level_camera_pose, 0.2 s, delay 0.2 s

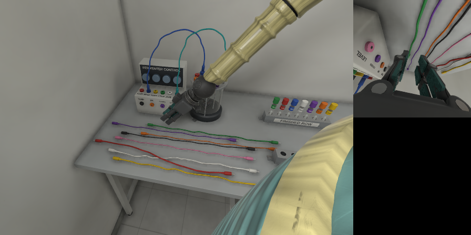R -45 517 599, -63 76 14, -22 0 -98, 26. Base. Camera 602, -1 66 75, 100 1 0
R489629400437576514478500402026 B500500500

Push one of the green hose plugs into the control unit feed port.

R486630401433572515479500402021
